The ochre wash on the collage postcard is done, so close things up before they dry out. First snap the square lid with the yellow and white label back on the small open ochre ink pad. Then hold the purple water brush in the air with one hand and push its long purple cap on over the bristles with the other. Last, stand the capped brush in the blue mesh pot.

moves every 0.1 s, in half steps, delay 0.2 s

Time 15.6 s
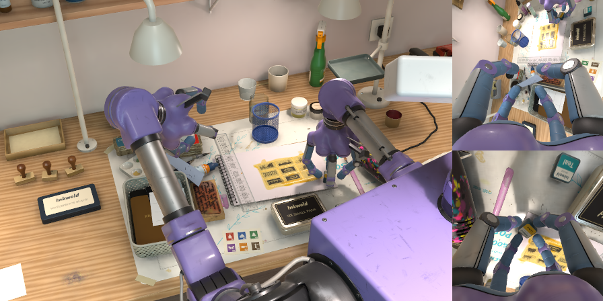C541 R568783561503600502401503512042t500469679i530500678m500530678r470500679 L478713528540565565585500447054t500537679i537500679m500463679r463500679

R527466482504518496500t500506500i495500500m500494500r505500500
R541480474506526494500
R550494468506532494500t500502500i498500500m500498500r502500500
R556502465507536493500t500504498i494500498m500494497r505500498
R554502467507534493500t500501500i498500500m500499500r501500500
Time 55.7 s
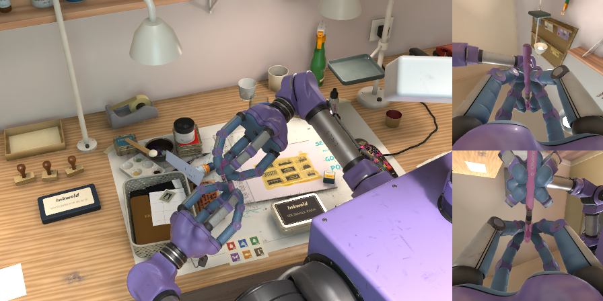C541 R496720497434528430538432437014t500483677i516506676m503516676r484496676 L499741499565471570465570562012t500518676i516496676m506486676r487505675

R500500500503498500500 Lt501485492i476508484r519491488
R500500500507496502500
R500500497508498503500i476492484r523507485
R500500497508498503500 Lt501485491m490521486r519490487
R501502499
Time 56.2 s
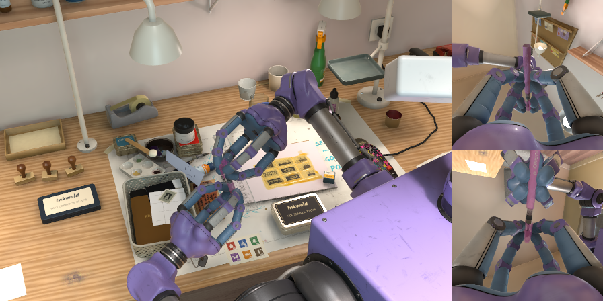C541 R496720497435529430540435435013t500483677i516506676m503516676r484496676 L499741499565471570465570562012t500517677i516496676m505486676r486504676

R501506501
R503510503
R503512503t500518488i476491484m495477485r523508485 Lt501485490i475509483r519489487
R501512501 Lt501485490
R504514501 Lt501485490i475510483m489521485
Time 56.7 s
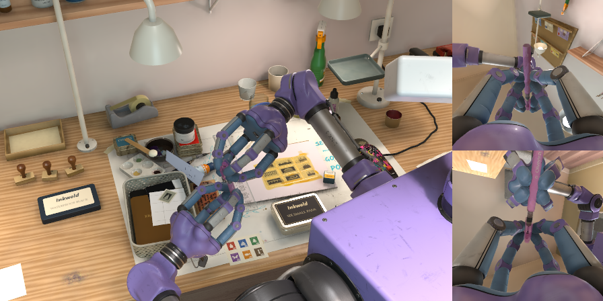C541 R496721497435531431541438434013t500483677i516506676m503516676r484496676 L499741499565471570465570562012t500517677i516496676m505486676r486504676

R504516501 Lt501485491r519488487
R506516503 Lt501485491m489521486
R506518503i476489484r523509485 Lt502485491
R506520503 Lt502484490r518487487
R506522503 Lt502484490m488520486
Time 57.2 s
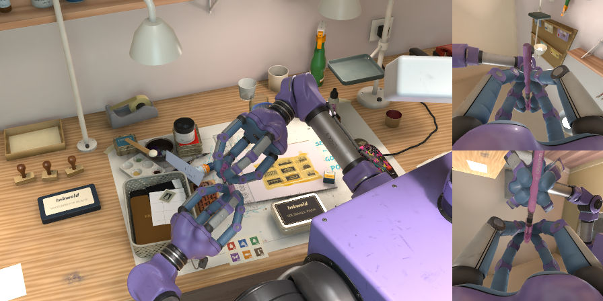C541 R496723497435530431542438434013t500484677i515506676m502517676r484496676 L500742499565471570465571561012t500518677i516497676m505486675r486505676

R507522504 Lt502484491i475510483r518486488
R507520504t500516490i477493485m499475484r525503484 Lt500485491i476503485m495521486r520495486
hold
hold
hold
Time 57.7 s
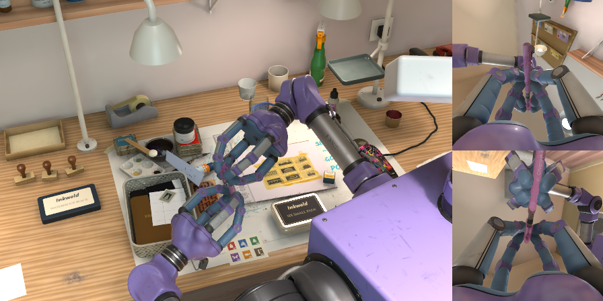C541 R497724497434529430542438434013t500484676i514508675m501517676r483496676 L500743499565472570465571561012t500518677i517497677m506487675r487506675

R508516503500500497500
R510516504500500500500
R511516503
R511516503499500499500
R510518504
R510522504
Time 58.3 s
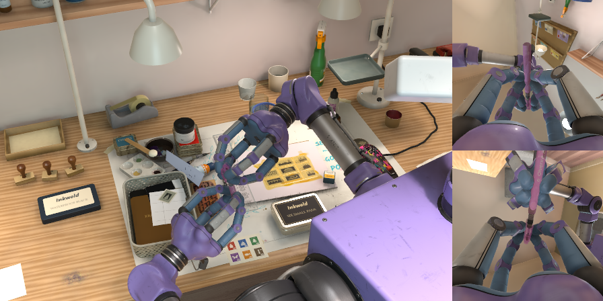C541 R497724497434528430543438434013t500484676i514508675m501517676r484495676 L500743499565472570465571561011t500518677i517498677m506487675r487506675

R508524503
R508524503 L496484501503498497500
L494482503
hold
hold
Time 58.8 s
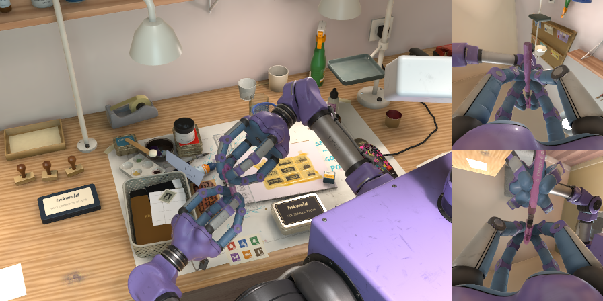C541 R498725498434527430544438435013t500484676i514508675m500517676r484495676 L500743499565472571465571561011t500519677i518499677m507488675r488507674

hold
R507520502500502497500
R507520502499502499500
R507520502497500500500
R507520502497500503500
R507520502497500503500
